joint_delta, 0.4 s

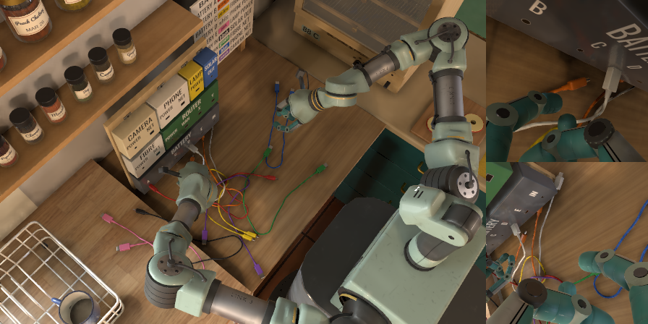R joints 117 56 -124 128 -135 54 47, 520 -209 169, 58 27 -77, -69 -33 -64, 31, tips 0 28 103, 18 10 147, -18 11 147. L joints 94 25 -118 94 -135 39 47, 635 41 52, 52 -37 -77, 62 -45 64, 21, tips 0 -28 102, 12 -7 146, -12 -7 147. Torso joints 383. Base. Camera 148 435 1333, 27 -36 -89, -77 -64 2

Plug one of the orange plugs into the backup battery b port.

Rt500500499i500500500m501501500 L460448508407514489494499t500501498i499500500m500500500 B500500500
